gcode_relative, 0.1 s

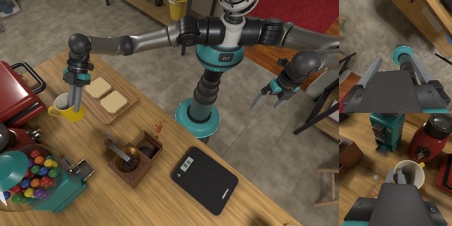R 340 -624 157, 65 -24 -72, -34 -94 1, 10. L 344 102 160, 0 0 -100, 0 -100 0, 80. Camera 701 -304 746, -49 5 -87, 4 100 3

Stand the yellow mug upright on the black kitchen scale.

T1 G91 G1 X1.8 Y7.4 Z2.2 A0.0 B0.0 C0.0 S0.0
